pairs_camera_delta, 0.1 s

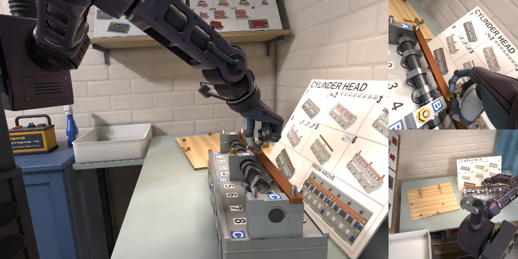R 138 45 535, 5 98 21, 87 -14 48, 0, tips 6 29 90, 23 46 91, 6 38 57, -8 34 51, -18 33 46. Base. Camera 294, -5 -98 -21

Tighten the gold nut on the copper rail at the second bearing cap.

position x=+0 y=+0 z=+0 thumb thumb_x=+5 thumb_y=+5 thumb_z=-1 index index_x=-3 index_y=-5 index_z=-2 middle middle_x=+0 middle_y=+0 middle_z=+0 ring ring_x=+0 ring_y=+0 ring_z=+1 little little_x=+1 little_y=+0 little_z=+0 | base forward=+0 left=+0 turn_left=+0.0
